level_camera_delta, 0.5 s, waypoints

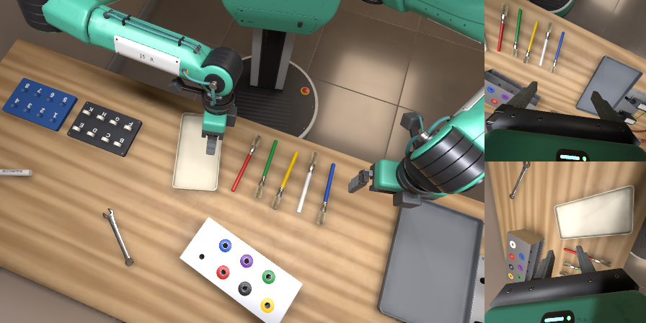R -70 706 275, -16 93 -33, 6 34 94, 44. L 286 611 131, 0 100 0, 99 0 -16, 110. Camera 884, 0 95 30, 100 0 0

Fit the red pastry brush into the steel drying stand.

R580570530494415554500 L500500500
